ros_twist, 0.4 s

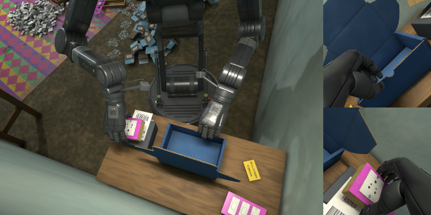R 516 -170 141, 0 0 -100, 99 -10 0, 72, tips 15 -1 125, 21 87 126, 4 85 125, -12 83 121, -28 85 109. L 514 108 93, 32 -11 -94, -81 48 -33, 5, tips 15 -36 124, 21 -58 125, 4 -55 125, -13 -52 122, -27 -52 109. Base. Camera 763 60 865, -41 -13 -90, -4 99 -13

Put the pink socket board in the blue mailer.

right_twist: {linear: {x: -0.006, y: 0.228, z: 0.008}, angular: {x: 0.00, y: 0.00, z: -0.16}}
right_gripper: {position: 0.057}
right_thumb: {thumb_x: 0.000, thumb_y: 0.000, thumb_z: 0.000}
right_index: {index_x: 0.000, index_y: 0.000, index_z: 0.000}
right_middle: {middle_x: 0.000, middle_y: 0.000, middle_z: 0.000}
right_ring: {ring_x: 0.000, ring_y: 0.000, ring_z: 0.000}
right_little: {little_x: 0.000, little_y: 0.000, little_z: 0.000}
left_twist: {linear: {x: 0.072, y: 0.103, z: 0.064}, angular: {x: 0.00, y: 0.27, z: 0.54}}
left_gripper: {position: 0.049}
left_thumb: {thumb_x: 0.000, thumb_y: 0.059, thumb_z: 0.001}
left_index: {index_x: 0.000, index_y: -0.052, index_z: -0.001}
left_middle: {middle_x: 0.000, middle_y: -0.063, middle_z: 0.000}
left_ring: {ring_x: 0.000, ring_y: -0.063, ring_z: 0.000}
left_little: {little_x: -0.002, little_y: -0.062, little_z: 0.003}
cmd_vel: {linear: {x: 0.000, y: 0.000}, angular: {z: 0.000}}
